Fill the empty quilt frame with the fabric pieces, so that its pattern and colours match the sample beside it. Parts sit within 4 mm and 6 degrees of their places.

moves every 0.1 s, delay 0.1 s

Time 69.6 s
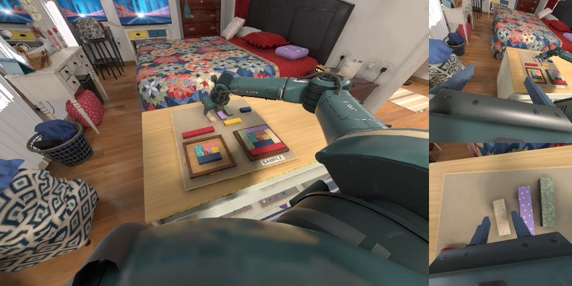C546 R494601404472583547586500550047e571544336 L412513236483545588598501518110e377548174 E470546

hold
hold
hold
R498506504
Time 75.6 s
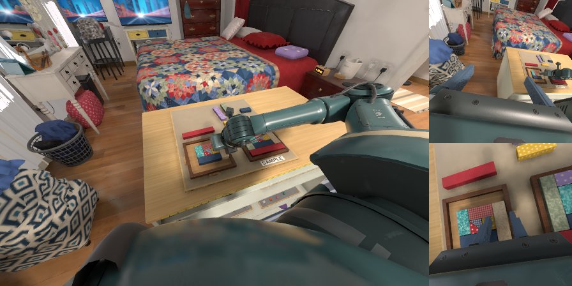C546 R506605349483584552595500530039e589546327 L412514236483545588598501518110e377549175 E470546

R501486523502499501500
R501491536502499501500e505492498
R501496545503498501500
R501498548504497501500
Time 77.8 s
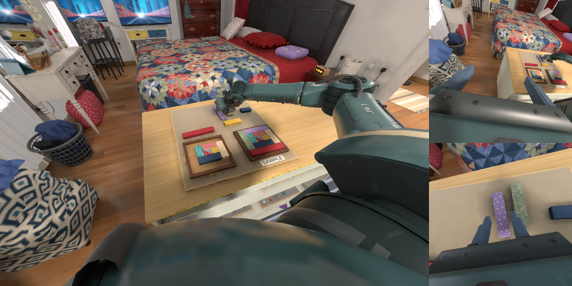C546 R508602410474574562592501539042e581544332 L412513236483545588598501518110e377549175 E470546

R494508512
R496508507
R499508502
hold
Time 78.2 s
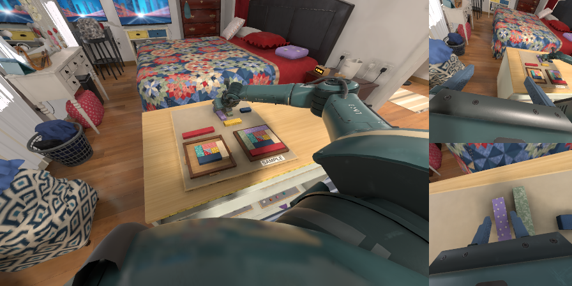C546 R505605415474574562592501539042e575546334 L412513236483545588598501518110e377549175 E470546

hold
hold
R500500500500500500460
R500500501500500500460
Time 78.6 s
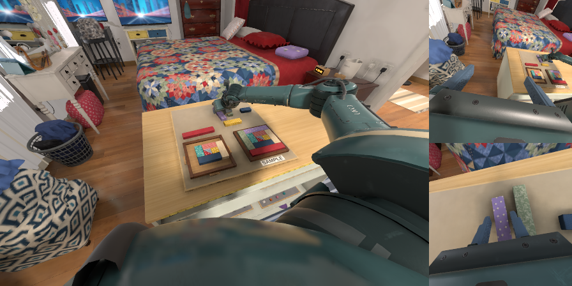C546 R505606415474574562592501539041e575547334 L412513236483545588598501518110e377549175 E470546

R500500500500500500463
R500500500
hold
hold
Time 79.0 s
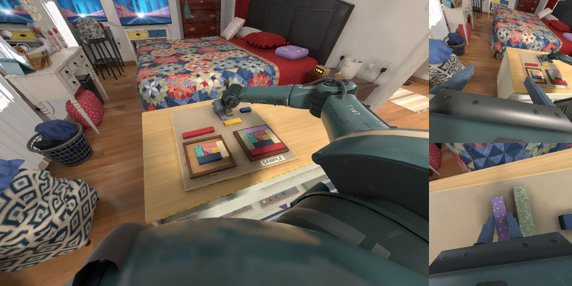C546 R505606415474574562592501539027e575547334 L412513236483545588598501518110e377549175 E470546

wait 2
R500491499500499500500
R499482498500496500500
R497479491500491500500
R495483483500486500500
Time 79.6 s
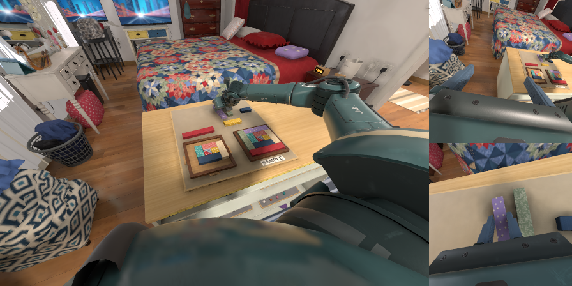C546 R505602415472574561591501541027e576545334 L412513236483545588598501518110e377549175 E470546

R494488478500484500500
R492493475500482500500
R492496475500481500500
R493498476499482501500
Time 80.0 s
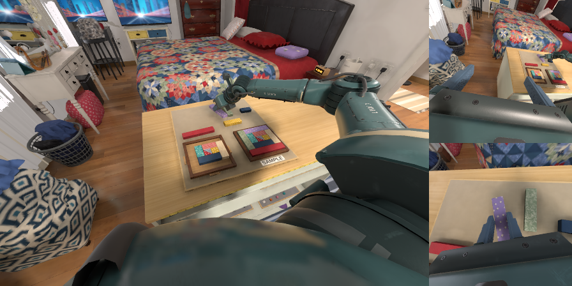C546 R502597406459574553579500562027e583543331 L412513236483545588598501518110e377549175 E470546

R493499476499482501500
R493500477500482500500e507497496
R494501477500482500500
R494500477500481500500
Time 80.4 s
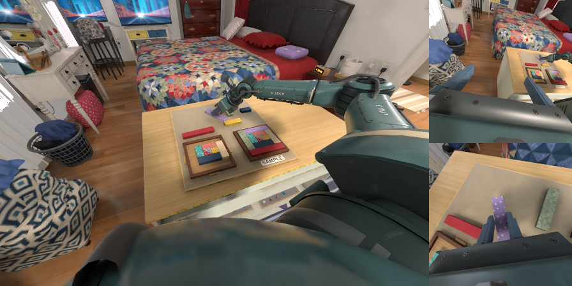C546 R499596395445574539559500581027e588543328 L412513236483545588598501518110e377549175 E470546

R494500477500481500500
R494500477500482500500
R494500477500482500500
R494500477500481500500
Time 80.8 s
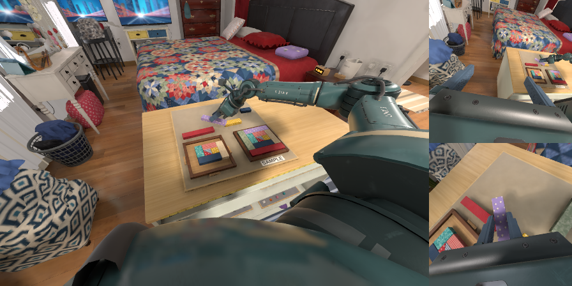C546 R497597385436574523534500594027e590544327 L412514236483545588598501518110e377549175 E470546

R494500477500481500500
R494500476500482500500
R494501475500482500500
R494501474500482500500
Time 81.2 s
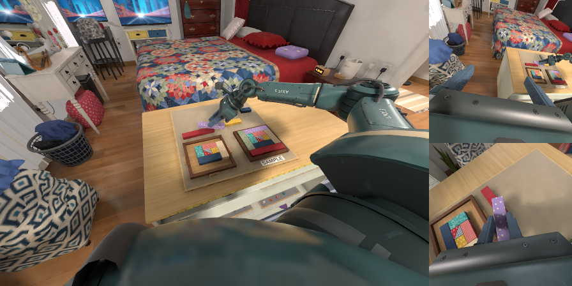C546 R494597374433574504506500600027e590545327 L412513236483545588598501518110e377549175 E470546

R493502474500482500500
R493503474500483500500
R495504478500487500500
R497504484500492500500
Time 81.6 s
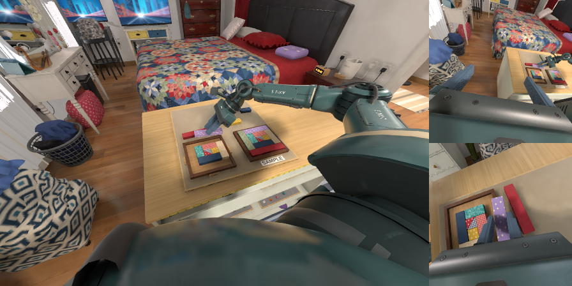C546 R491598363434574486479499598027e588547328 L412513236483545588598501518110e377549175 E470546

R498503491500495500500
R499502495
R499501498
R500501499
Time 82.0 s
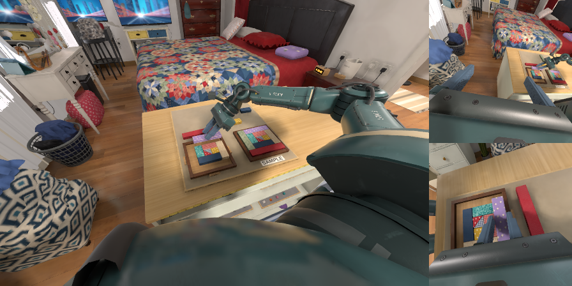C546 R490599358436574481470499596027e588547328 L412513236483545588598501518110e377549175 E470546

R500500499500499500500
R500500500
hold
hold
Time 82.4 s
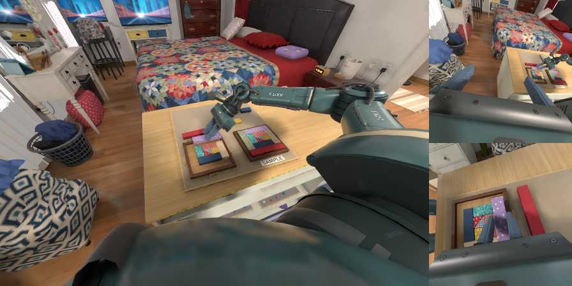C546 R490599357436574480470499595027e587547328 L412513236483545588598501518110e377549175 E470546

hold
R499503500
R498505501
R498507501
R500506500
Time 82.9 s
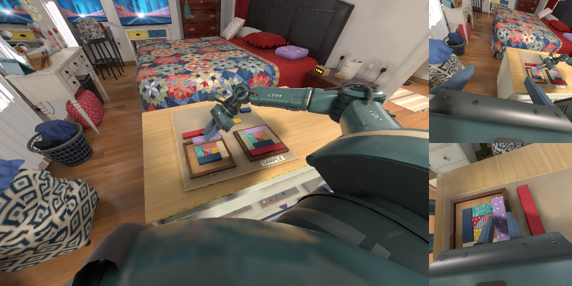C546 R489600358436574480470499595027e587548328 L412513236483545588598501518110e377549175 E470546

R501505498500501500500
R501503498
R501502499
R501503499
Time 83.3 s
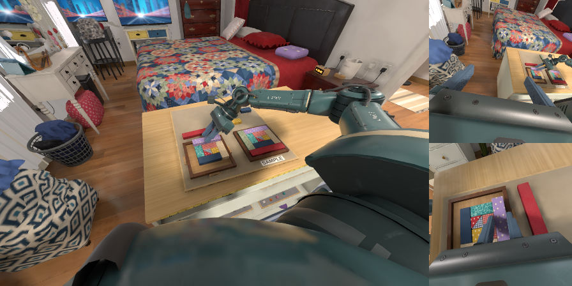C546 R489602357436574481470499596027e587549328 L412513236483545588598501518110e377549175 E470546

R500504499
R500504500
R501502501
R502501501500500500512
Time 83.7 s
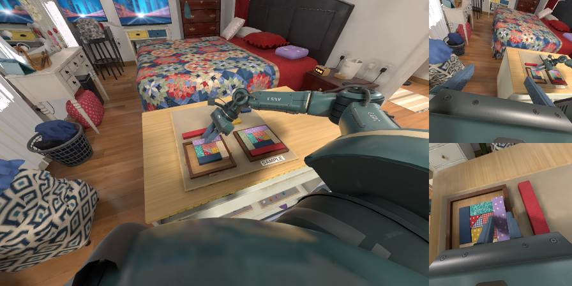C546 R490604357436574481470499595027e587549328 L412513236483545588598501518110e377549175 E470546

hold
R500500500
hold
hold
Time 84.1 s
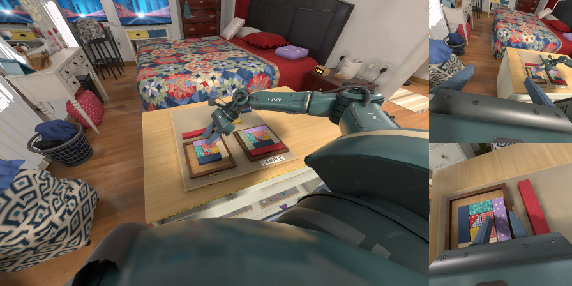C546 R490604357436574481470499596039e587549328 L412513236483545588598501518110e377549175 E470546

hold
R501493502500502500500
R502486506500505500507
R506487513500509500500e507491497
R509492520500513500500
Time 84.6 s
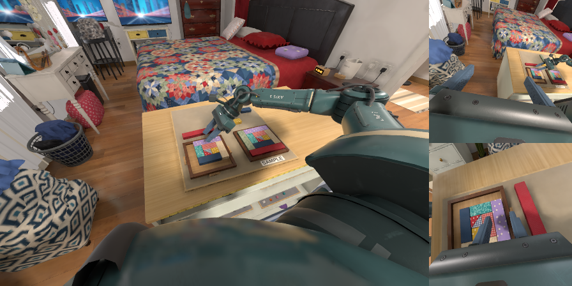C546 R491600359435574484476499597044e588548328 L412513236483545588598501518110e377549175 E470546

R510495524500516500500
R510497525500517500500
R511499525500517500500
R511500524500517500500
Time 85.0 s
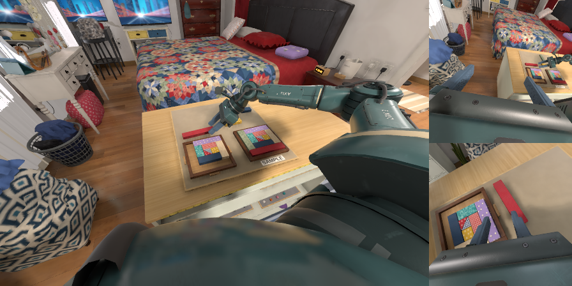C546 R495598370433574500500500600046e591545326 L412513236483545588598501518110e377549175 E470546

R510500523500517500500
R509500522500517500500
R509500522500517500500
R510500521500517500500
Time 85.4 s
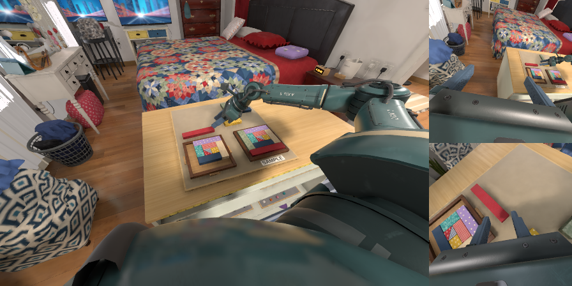C546 R500598380435574517526500597046e593544325 L412513236483545588598501518110e377549175 E470546

R510500521500517499500
R510500521500517499500
R509500522500518500500
R509500522500518500500
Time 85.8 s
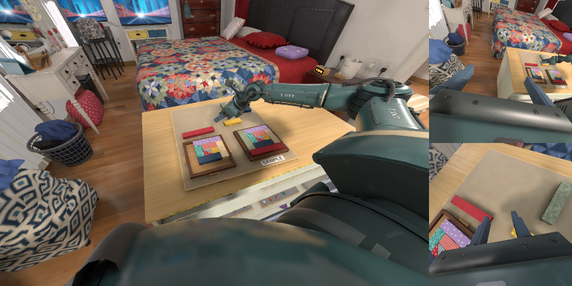C546 R504598389442574533550500587046e593543324 L412513236483545588598501518110e377549175 E470546

R510500521500517500500
R511500521500517500500e495497504
R511500522500518500500e495496504
R511500523501518500500
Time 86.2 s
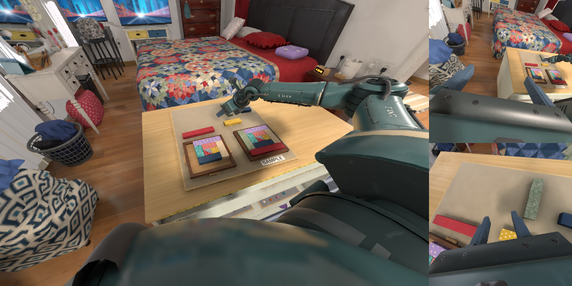C546 R509598399453574547571501570046e592542326 L412513236483545588598501518110e377549175 E470546

R511501523500517500500
R511501524500517500500
R512503524500517500500
R512504523500516500500
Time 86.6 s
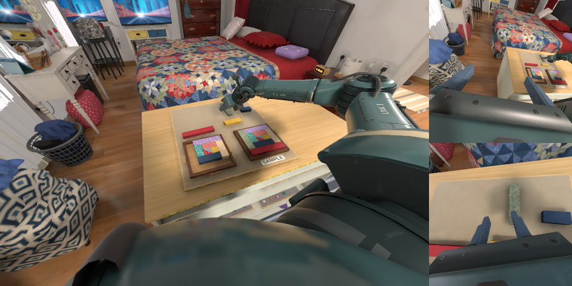C546 R514598409467574558587501549046e588542328 L412512236483545588598501518110e377548174 E470546

R510505520500512500500
R507505515500508500500
R504504509500505500500
R502502504
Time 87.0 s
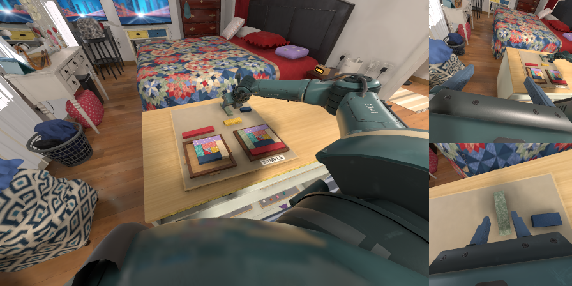C546 R518600417476574563594501534046e583543331 L412512236483545588598501518110e377548174 E470546

hold
hold
R500500500
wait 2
R497503506
R495506513
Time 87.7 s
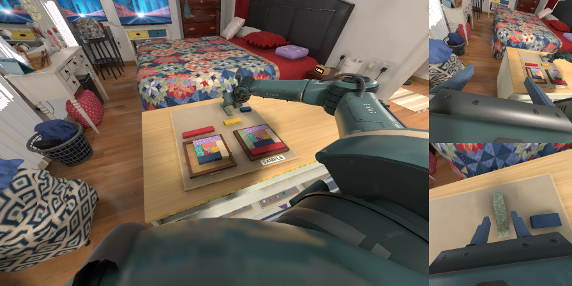C546 R518600418477574563594501533046e582544331 L412512236483545588598501518110e377548174 E470546

R494508514
R495509512501501500500
R497509507
R499507503500500500500
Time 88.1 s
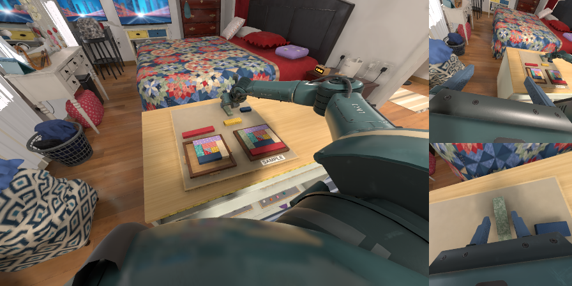C546 R516604424477574563595501533046e576546334 L412512236483545588598501518110e377548174 E470546

R500504501
hold
hold
R500500499500500500460
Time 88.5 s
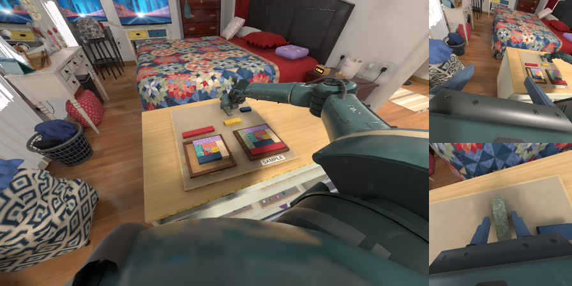C546 R515606424477574563594501533046e575547334 L412512236483545588598501518110e377548174 E470546

R500500500500500500460
R501500500500500500460
R500500500500500500466
hold
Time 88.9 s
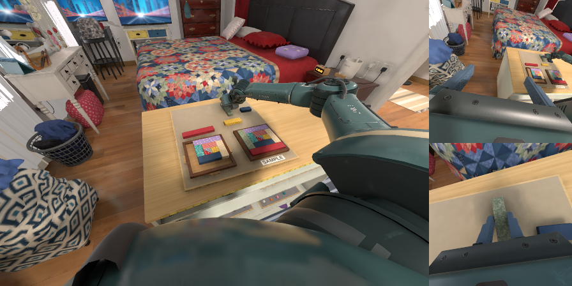C546 R516605424477574563594501533028e575547334 L412512236483545588598501518110e377548174 E470546

R500500500
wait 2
R500490500
R499481497
R493478486e509488497
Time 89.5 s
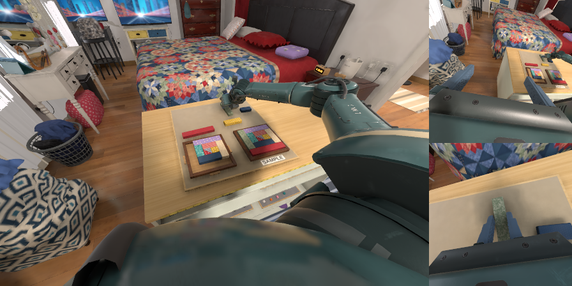C546 R516604424477574563594501533027e576546334 L412512236483545588598501518110e377548174 E470546

R487480473e510488497
R482486463
R479494458500501500500
R479498456
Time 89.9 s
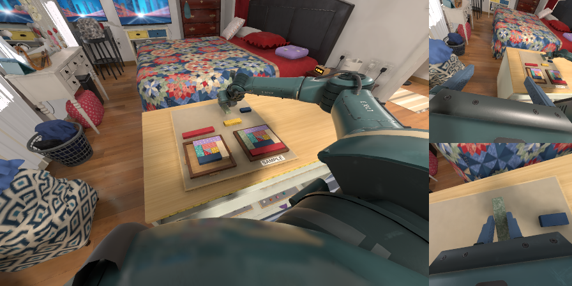C546 R510596413477574564594501533027e580542332 L412513236483545588598501518110e377549175 E470546

R478500455
R478501456
R478501456e494499503
R479500455
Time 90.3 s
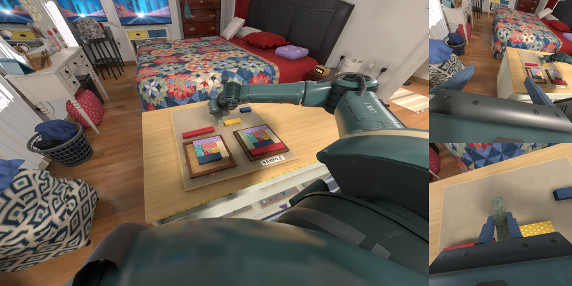C546 R501596394478574564595501532027e582543332 L412513236483545588598501518110e377549175 E470546

R479499455
R478500456499501500500
R478501456
R478500455
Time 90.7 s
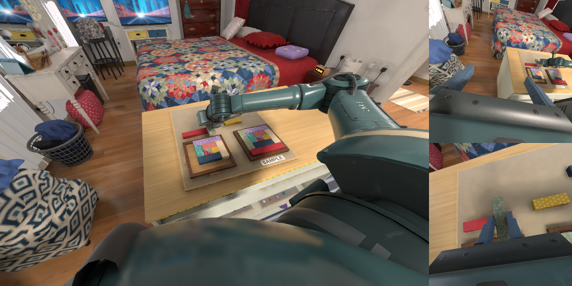C546 R491596374478574564595501531027e577543334 L412513236483545588598501518110e377548174 E470546

R479500456e473501509
R479502458
R481503461
R485505469500501500500
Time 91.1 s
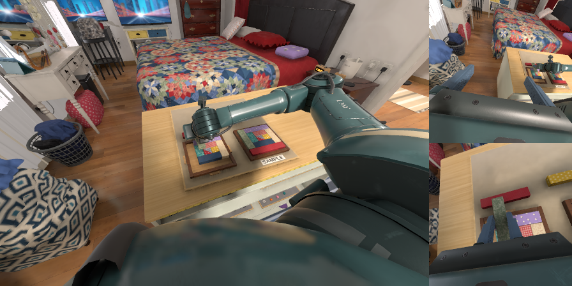C546 R482595354479574564595501531027e565544338 L412512236483545588598501518110e377548174 E470546

R490506479
R494505488
R497503494
hold
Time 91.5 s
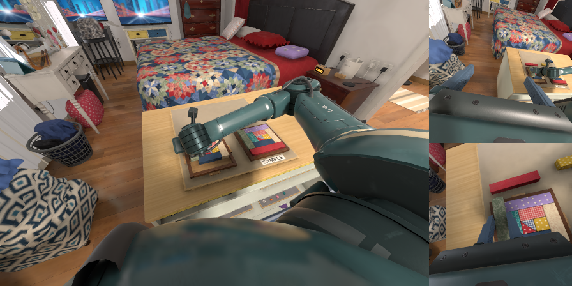C546 R477597344479574564595501530027e556548339 L412512236483545588598501518110e377548174 E470546

hold
R500500500
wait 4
R499503499
R499506498
R499507498
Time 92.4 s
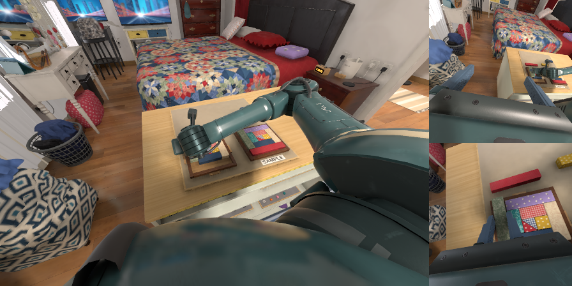C546 R476598343479574564595501530027e555548339 L412512236483545588598501518110e377548174 E470546

R500506499
R502504500
R503503501
R502503501
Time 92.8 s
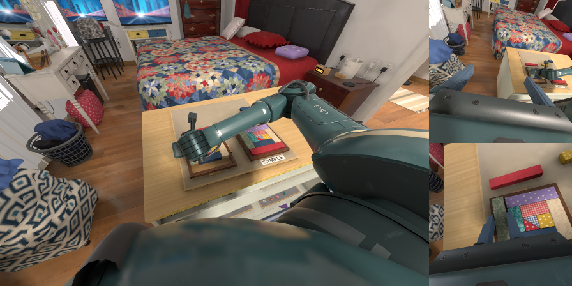C546 R477601343479574564595501530027e555550339 L412512236483545588598501518110e377548174 E470546

R500503500
R500503500
R500504500
R500503501
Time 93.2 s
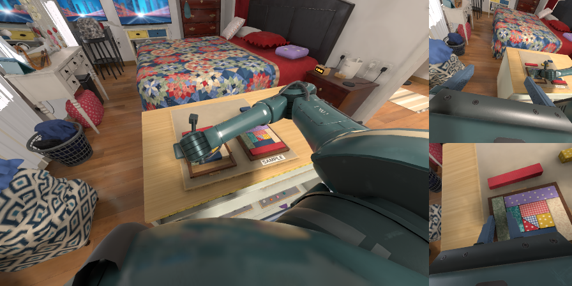C546 R477602343479574564595501530027e556550339 L412512236483545588598501518110e377548174 E470546

R499501501500500500512
hold
R500500500
hold
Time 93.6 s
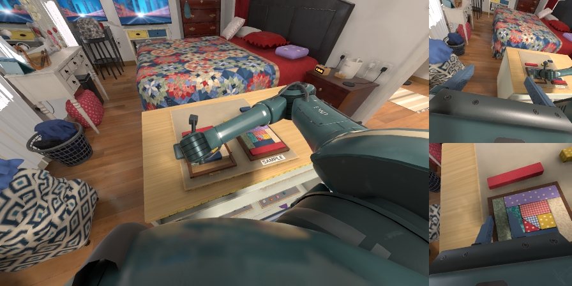C546 R477603343479574564595501530037e555551339 L412512236483545588598501518110e377548174 E470546

hold
hold
R500494501500497500500
R501489503500494500507
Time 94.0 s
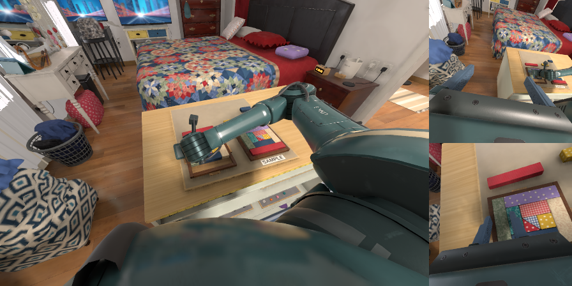C546 R477603343479574564595501531039e556551339 L412512236483545588598501518110e377548174 E470546

R503490508500490500500
R503493512500486500500
R504497514500484500500e530486494
R505498514500483500500e531487492
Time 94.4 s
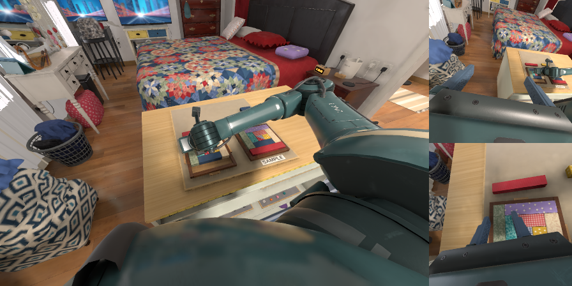C546 R478599347468574559588501547046e564547338 L412512236483545588598501518110e377548174 E470546

R504498514499482500500
R504500513499482500500
R504499512500482500500
R504500511500482500500
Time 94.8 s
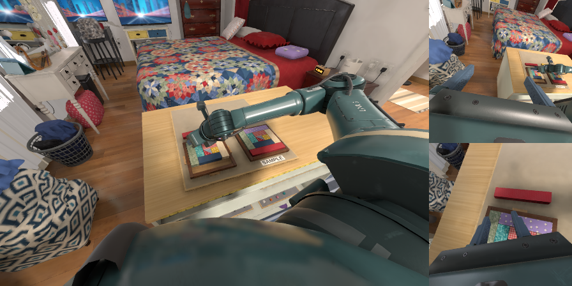C546 R480599353454574548572501569046e577543334 L412513236483545588598501518110e377549175 E470546

R504500512500482500500
R504500512500482500500
R504500511500482500500
R504500511500481500500
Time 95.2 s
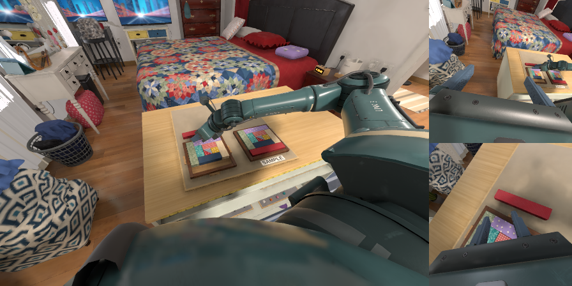C546 R482599358442574534551501586046e585541330 L412513236483545588598501518110e377549175 E470546

R504500511500481500500
R505500512501482500500e501493500 Le500500500
R505500512501482500500
R504500511500482500500
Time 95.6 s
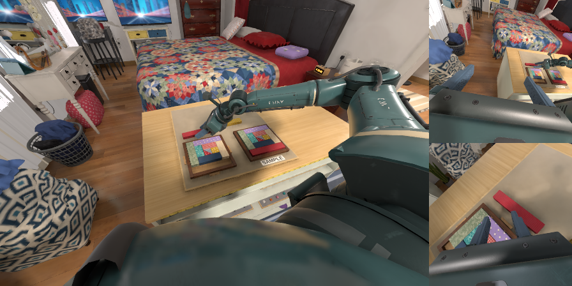C546 R484599364435574517525500597046e587538329 L412513236483545588598501518110e377549175 E470546

R504501511500481500500
R504501511500481500500
R504501511500482500500
R505501512500482500500
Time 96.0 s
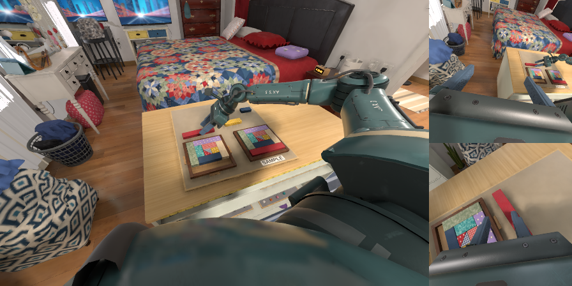C546 R486599369433574499498500600046e584541330 L412513236483545588598501518110e377549175 E470546

R506502513500482500500
R505502513501483500500
R504503512501487500500
R504503510500491500500
